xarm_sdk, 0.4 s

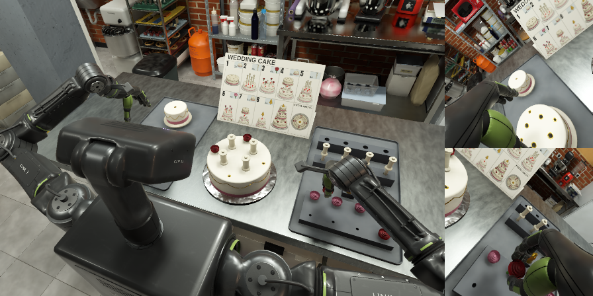R 419 -309 139, 0 -1 -100, 100 6 0, 25, tips 15 27 124, 24 66 126, 7 68 125, -10 43 56, -22 42 51. L 442 347 252, -1 0 -100, -100 1 1, 96, tips 15 12 123, 21 -106 124, 4 -106 125, -13 -107 122, -28 -104 102. Base. Camera -144 -253 826, 64 31 -70, 38 -92 -7
right.set_servo_cartesian([418.9, -309.4, 138.8, -180.0, 0.3, 93.5])
right.set_gripper_position(219)
right.move_thumb(14.9, 27.5, 124.0)
right.move_index(23.8, 66.4, 125.6)
right.move_middle(6.6, 68.0, 125.3)
right.move_ring(-9.9, 42.9, 55.8)
right.move_little(-21.7, 41.7, 51.1)
left.set_servo_cartesian([442.4, 346.8, 251.5, 179.5, 0.1, -90.3])
left.set_gripper_position(850)
left.move_thumb(15.1, 12.0, 123.1)
left.move_index(21.1, -105.6, 124.2)
left.move_middle(4.0, -106.2, 125.3)
left.move_ring(-12.5, -106.9, 121.5)
left.move_little(-28.1, -104.4, 102.2)
base.move(0.0, 0.0, 0.0)

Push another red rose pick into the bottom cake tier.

right.set_servo_cartesian([449.5, -216.2, 153.4, -180.3, 0.1, 96.7])
right.set_gripper_position(88)
right.move_thumb(15.1, 34.0, 122.5)
right.move_index(23.3, 63.3, 124.9)
right.move_middle(6.5, 63.7, 123.8)
right.move_ring(-10.0, 43.2, 55.6)
right.move_little(-21.0, 40.8, 51.8)
left.set_servo_cartesian([442.3, 347.2, 251.5, 179.5, 0.1, -90.3])
